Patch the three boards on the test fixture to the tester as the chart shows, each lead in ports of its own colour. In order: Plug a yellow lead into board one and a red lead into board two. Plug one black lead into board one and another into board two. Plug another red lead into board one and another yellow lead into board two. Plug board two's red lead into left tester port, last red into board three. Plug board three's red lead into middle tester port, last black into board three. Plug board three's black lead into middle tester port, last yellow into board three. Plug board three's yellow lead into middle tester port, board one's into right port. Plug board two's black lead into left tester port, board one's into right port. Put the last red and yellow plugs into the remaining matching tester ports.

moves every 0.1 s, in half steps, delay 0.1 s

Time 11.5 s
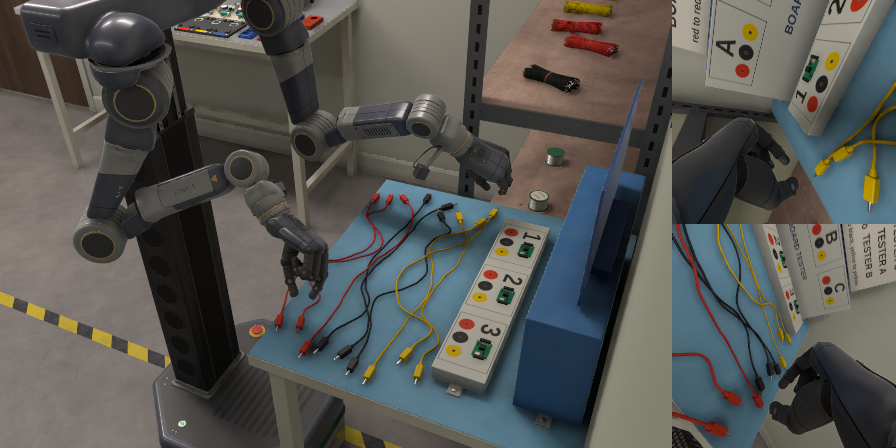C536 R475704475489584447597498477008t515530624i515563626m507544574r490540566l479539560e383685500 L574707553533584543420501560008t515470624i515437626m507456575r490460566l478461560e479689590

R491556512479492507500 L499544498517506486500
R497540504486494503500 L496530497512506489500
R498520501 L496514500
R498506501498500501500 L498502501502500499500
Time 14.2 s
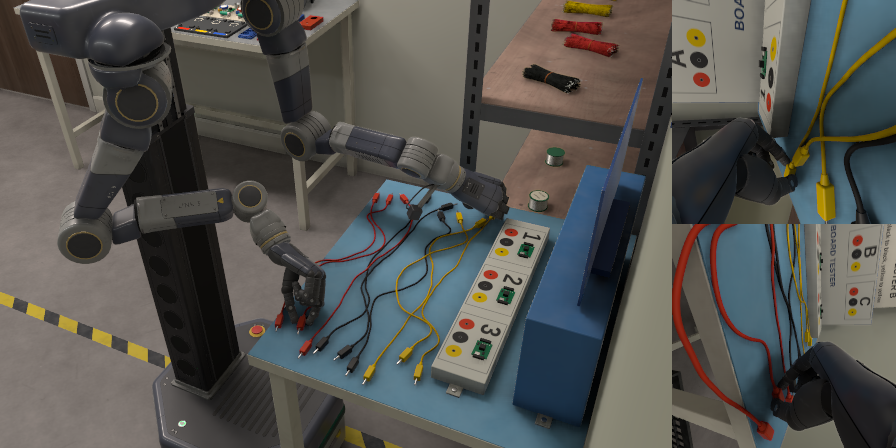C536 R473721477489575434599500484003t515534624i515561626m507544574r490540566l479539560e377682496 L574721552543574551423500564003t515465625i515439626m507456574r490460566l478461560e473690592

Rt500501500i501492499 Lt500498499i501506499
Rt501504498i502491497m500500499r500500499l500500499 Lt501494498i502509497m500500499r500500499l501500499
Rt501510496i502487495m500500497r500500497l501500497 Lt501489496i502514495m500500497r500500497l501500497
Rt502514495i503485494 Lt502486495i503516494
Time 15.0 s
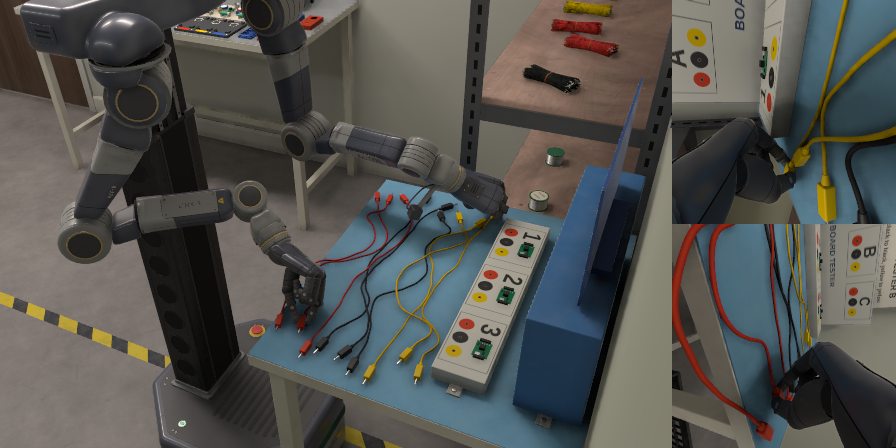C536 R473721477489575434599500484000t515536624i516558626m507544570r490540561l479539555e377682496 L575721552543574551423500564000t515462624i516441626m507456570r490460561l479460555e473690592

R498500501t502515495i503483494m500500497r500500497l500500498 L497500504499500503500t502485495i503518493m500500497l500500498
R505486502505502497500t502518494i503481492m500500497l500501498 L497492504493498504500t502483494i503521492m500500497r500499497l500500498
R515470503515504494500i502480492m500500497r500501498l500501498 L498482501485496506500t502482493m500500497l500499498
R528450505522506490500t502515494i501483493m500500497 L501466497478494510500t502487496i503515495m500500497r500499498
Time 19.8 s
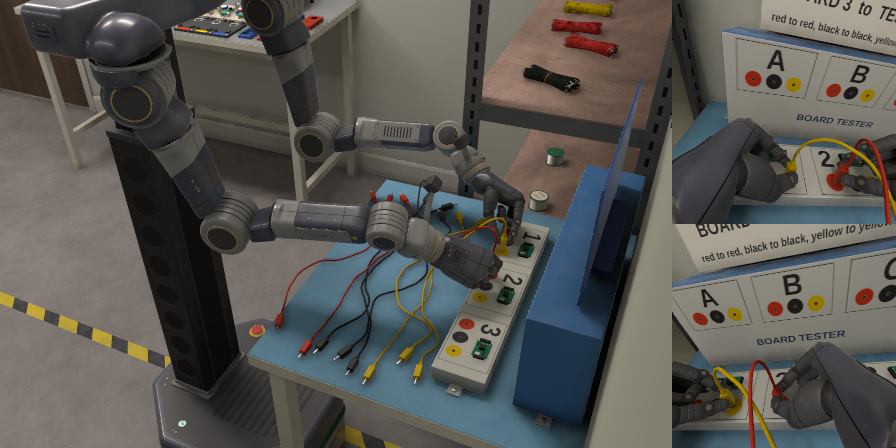C536 R562709496550569552575496434000t516536624i516558626m507545563r490543556l478542551e441687505 L572710516489568427402506520000t517463625i516441626m507455563r490457556l478458551e480689587

Rt502515495i503484495 Lt500484494i502517493
R498506501t503524490i505475489m500500501l500500501 L496504500t501475489i504526488r500500501
R497508502t504534483i507466481 L494508501t503465482i507535481
R495512503500500500500t504534482i507465480 L494512501t503465481i507535480
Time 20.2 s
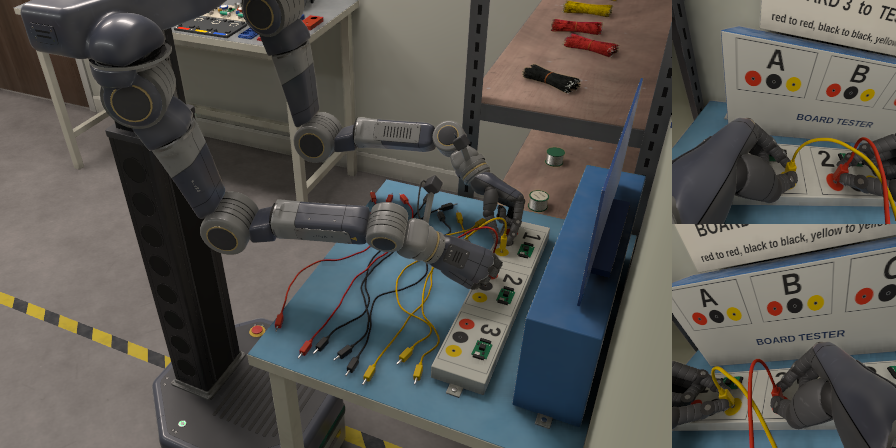C536 R562710495551569552574496433000t516537624i516557626m507545563r490543556l478542551e441687505 L572710516489568427402506520000t517462624i517442626m507455563r490457556l478458551e480689587

R495516503t504535482m500500499l501500500 L494514501r500500499
R496518505 L493516499i507536480
R494522506t503534483 L491520500
R494526506 L491526500
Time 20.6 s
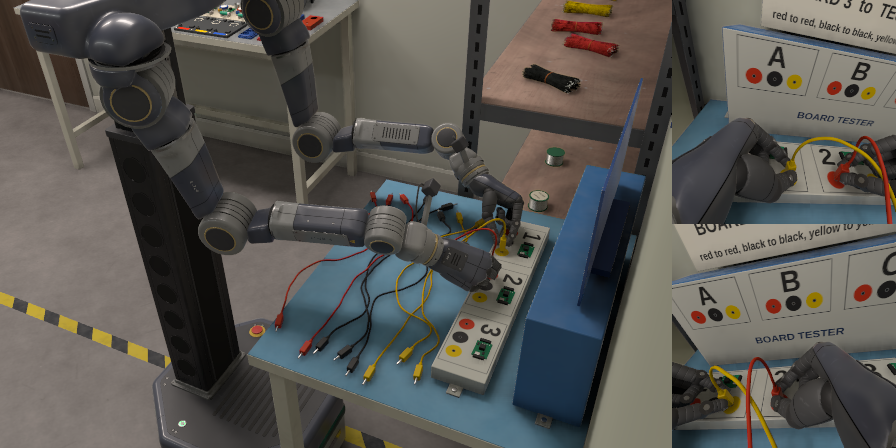C536 R562711495552568552574495433000t517537624i516557626m507545563r490543556l478542551e440687505 L572711516490567427402507520000t517461624i516442626m507455563r490457556l478458551e479689587

R494532506 L491530500
R494532506 L492530498
hold
L491522500
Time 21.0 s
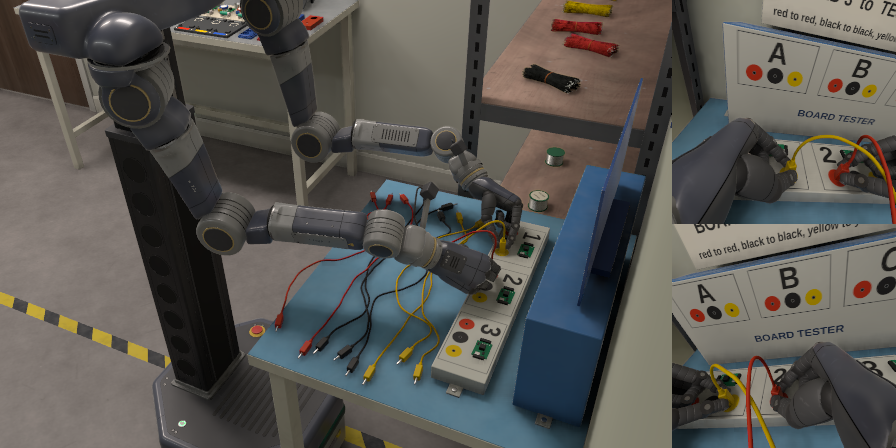C536 R561712495553567552574494433000t517538624i516557626m507545563r490543556l478542551e439687505 L572713516490567426402507520000t517461624i516442626m507455563r490457556l478459551e479689587

hold
Rt502532484i507466482 Lt502469484i507535481
R497518504t500516494i502483493 L496516500t500484494i503518493
R501504502t500499500i501500500 L498504501t500501500i500499500
R501500502t500499500i500502500 L500500500t500501500i500498500
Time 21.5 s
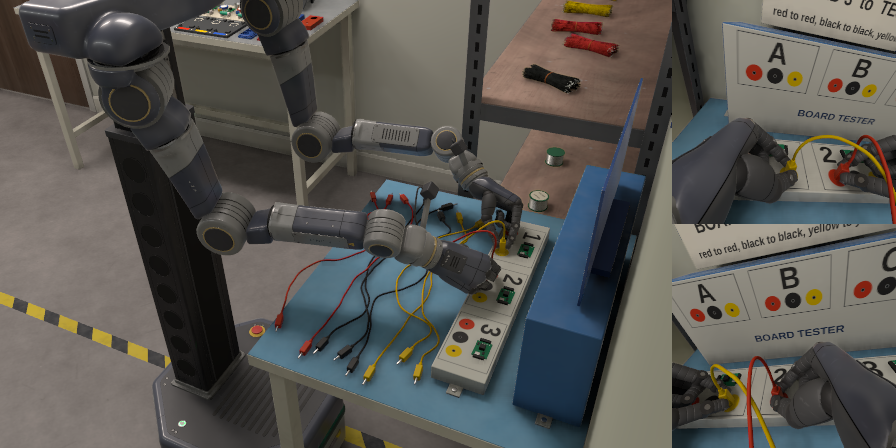C536 R562712495551568552574495433000t517537624i516558626m507545563r490543556l478542551e440687505 L572713516489567427402506520000t518462624i517441626m507455563r490457556l478459551e479689587

Rt500498500i500503500 Lt500502500i499498500
R498500501t500497500i500504500 Lt499502500i499497500
Rt499495500i499506500m500499503r500499502l500499502 Lt498505500i499495500m500501503r500501502l500501501
Rt498495500i499504500m500499504r500497504l501498503 Lt497506500i499497500m500502504r500501504l500501503
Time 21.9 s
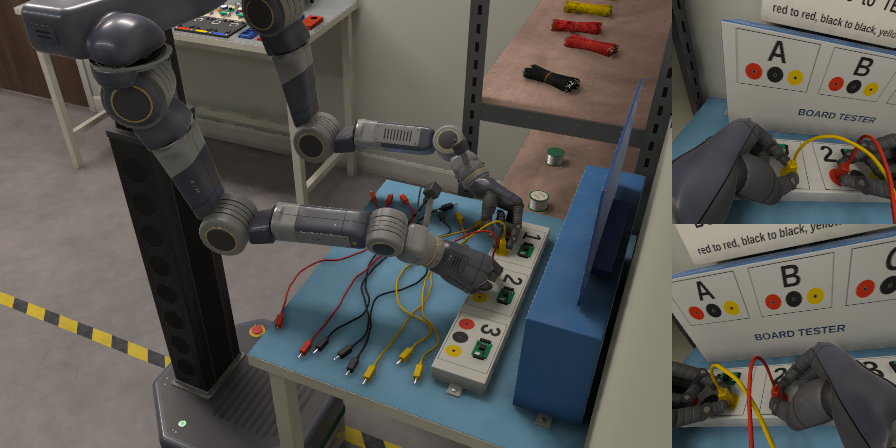C536 R562713495550569552575496433005t517533624i516561626m507545563r490543556l478542551e440687505 L572713516489568427402505520004t518465624i516438626m507455563r490457556l478459551e480689587

Rt498497500i499501499m500499508r500498506l501498505 Lt498504500i499499499m500501507r500503505l501503504
Rr500499504l500500504 Li500501499r500501506l501501505
R492490493t499500500l500499502 L499490510
R481476483m499500502r500500502l500500502 L502476524m499500502r500499503l500500502
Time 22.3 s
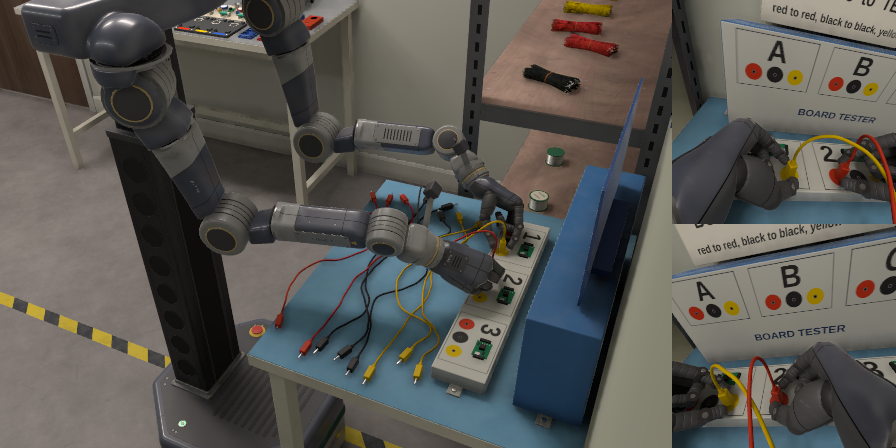C536 R561712495550569552575496433009t515530624i515564625m507544571r490541562l478540557e440687505 L572712517488568428402505521008t515470624i515436625m507456570r490459563l479461557e479689587

R467468470493500504500m499500502r500500502 L498468538508500498500m499500502r500500502l500500502
R454468462483498511500m500500502r500500502l500500502 L487468546519502494500m500500502
R447474458477496517500m500500502r500500502 L477472545529504491500m500500502r500501502l500500502
R446480461474496519500m500500502r500500502 L471478539533504489500m500500502
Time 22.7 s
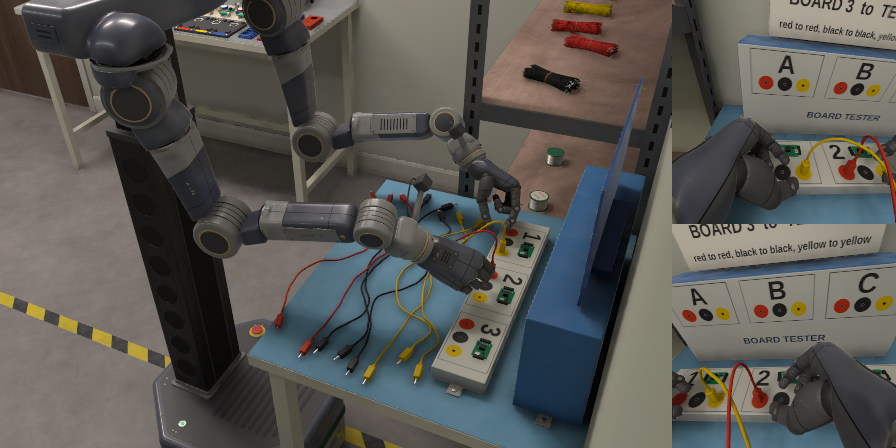C536 R552706487544577545576494435009t515530624i515564625m506543573r490541564l478539559e437688504 L570706526491577437403507523008t515470624i515436625m506457572r490459565l479461559e478689589

R447486463470496521500l501500501 L472484536534504490500m500500502
R447488463471496523500 L471488534535504490500
R449490462471496523500 L471492534535504490500
R449494462470496521500 L470496533535504490500
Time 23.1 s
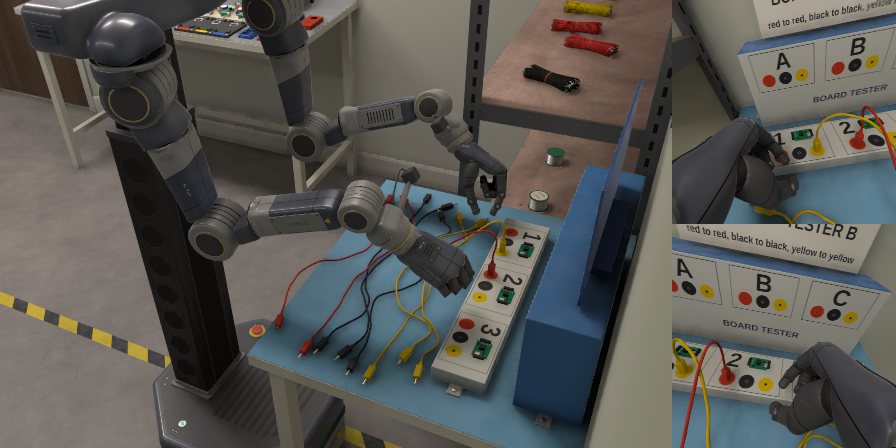C536 R541704478529592527578493438009t515530624i515564625m506543574r490541566l479539559e435689503 L564704535496591460404508527008t515470624i515436625m506457574r490460566l478461559e474690591

R447498463470494521500 L471498534535504490500
R447502463469494522500 L471502534535504490500
R447506463469496522500 L470506533535504490500
R448508465470496521500 L470508533535506490500
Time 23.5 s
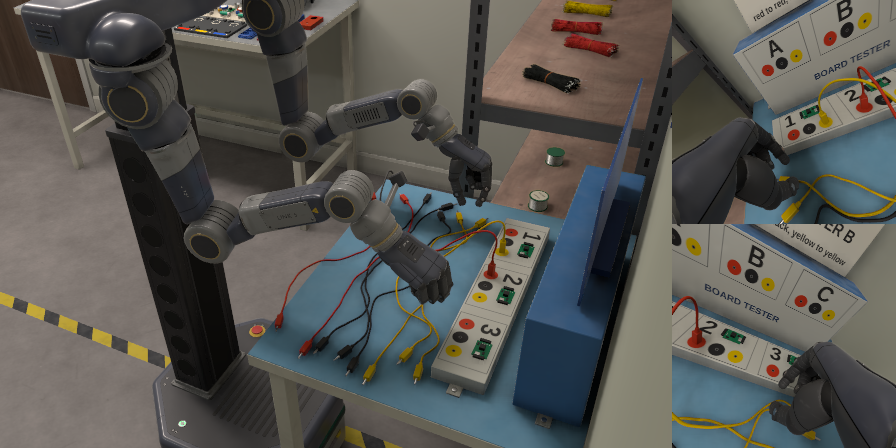C536 R529704469513599506582492443009t515530624i515564625m506543574r490541566l479539559e433689502 L558705544503599485405508532008t515470624i515436625m506457574r490460566l478461559e470691593

R450510464470496521500 L471510534535506490500
R448514465471496523500 L471512534534504488500
R448514465470496521500 L471514534534504488500
R448516465470496521500 L470514533535504490500
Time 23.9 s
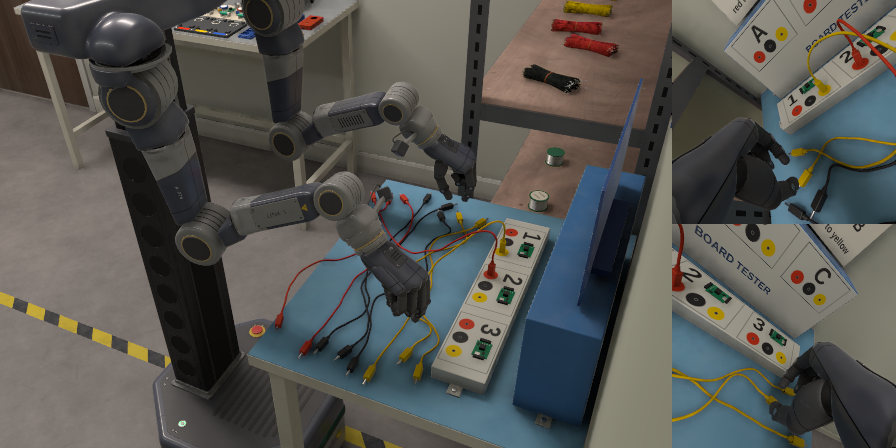C536 R518707461499599487584494447009t515530624i515564625m506543574r490541566l479539559e430690502 L553707551511599508407507536008t515470624i515436625m506457574r490460566l478461559e465692595

R450516464470496521500 L471516534535502490500
R448518465470496521500 L471518534535504490500
R448518465470496521500 L471518534534504490500
R447518463470496521500 L469518535534504490500
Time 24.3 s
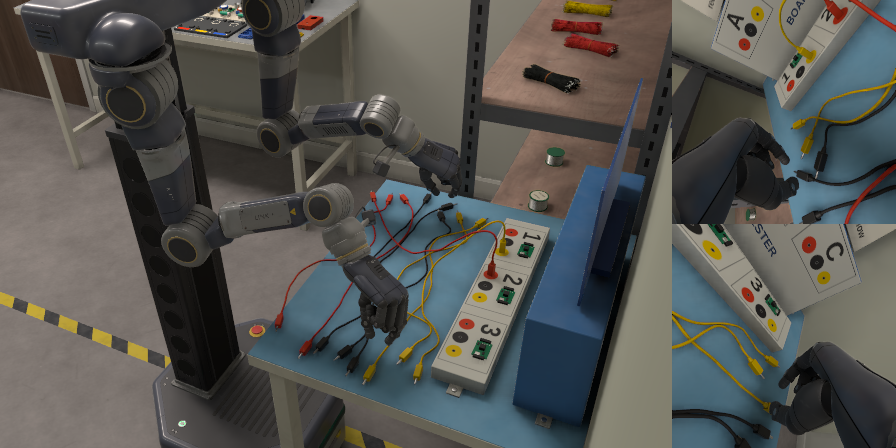C536 R507711452485592465587496451009t515530624i515564625m506543574r490541566l479539559e423691503 L547711560519592534409504541008t515470624i515436625m506457574r490460566l478461559e459692599

R450518464470496521500 L471518534535504490500
R451516465470496521500 L472518532533502489500
R459514472477498517500 L476514527527502492500
R469510481483498511500 L484510520519502494500
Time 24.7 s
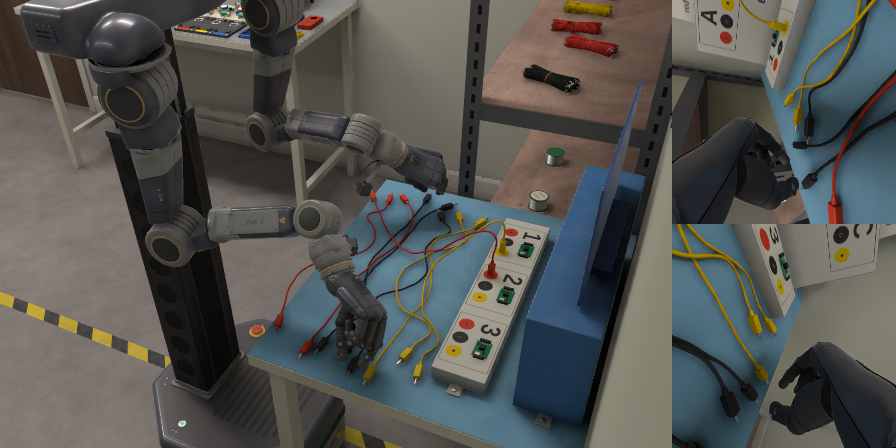C536 R496714443472579445589499454009t515530624i515564625m506543574r490541566l479539559e415692504 L542714568527579555410501543008t515470624i515436625m506457574r490460566l478461559e452691605

R483506489490498508500 L491506512511502496500
hold
hold
hold
hold
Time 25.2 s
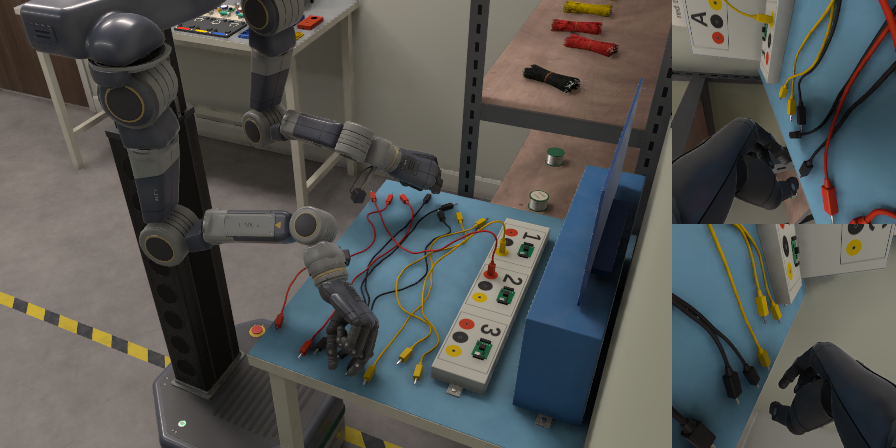C536 R493715441469575441589501455009t515530624i515564625m506543574r490541566l479539559e412692504 L540715570530574560410500545008t515470624i515436625m506457574r490460566l478461559e449690607

hold
hold
L499500503
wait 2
R497500504 L498500501
R500506516499500498500 L497504499
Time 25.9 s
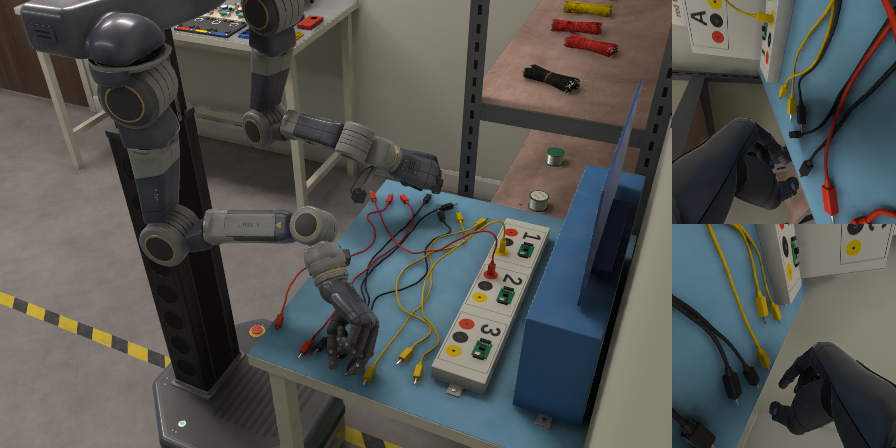C536 R493715441469575441589501455009t515530624i515564625m506543574r490541566l479539559e412692504 L540715570530574560410500544008t515470624i515436625m506457574r490460566l478461559e449690607

R504514528 L497510499500502500500
R503524521 L497514499
R500528512 L497514499500502500500
R503524510 L497514499
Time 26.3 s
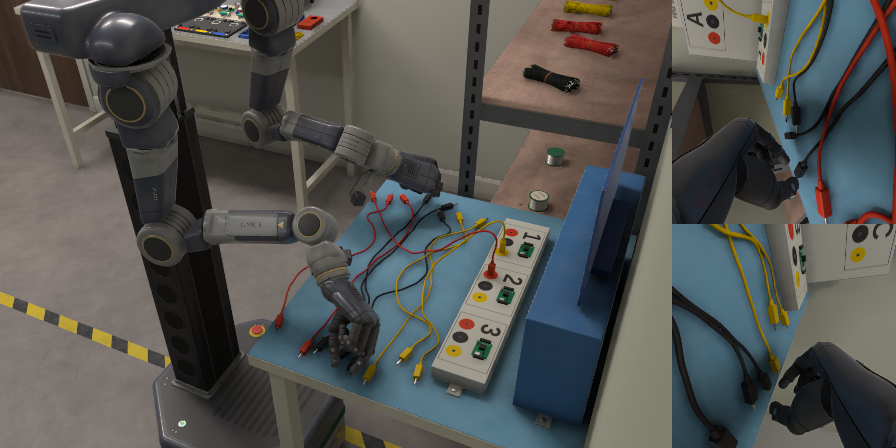C536 R493720445470575440589500455009t515530624i515564625m506543574r490541566l479539559e410692505 L540718570530574560411500546008t515470624i515436625m506457574r490460566l478461559e448690607

R507512512 L497512499
R510504515 L498510501
R511502517 L498510501
R511500517 L498510501
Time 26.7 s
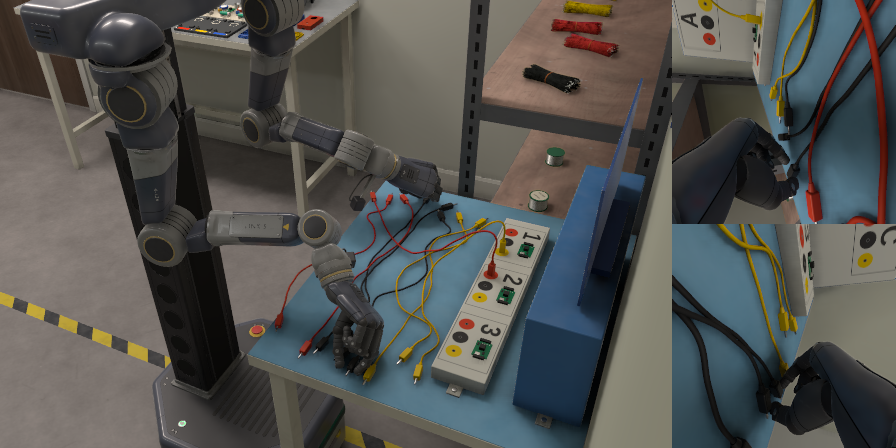C536 R495721448470574440589500455008t514530624i515564625m506543574r490541566l479539559e411692504 L540720570531574559411500546008t515470624i515436625m506457574r490460566l478461559e448690608

R510500515t501505499i501496499 L498508501
R506500510t502512497i502490497m500500497r500500497l500500498
Rt502517495i502485495
Rt502512496i502488496m500500497r500500497l501500497
